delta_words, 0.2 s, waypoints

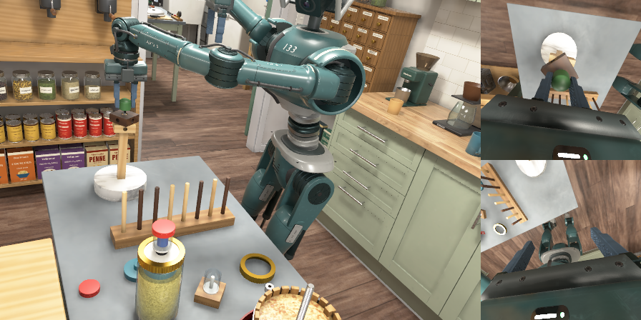R -46 226 1247, 0 100 0, -29 0 96, 110. L -270 428 1079, 0 100 0, 93 0 37, 33. Base. Camera 1518, 7 46 89, 99 -16 0

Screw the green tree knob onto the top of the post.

R down 1 L down 6 tipaway 0 close 33 B500500500
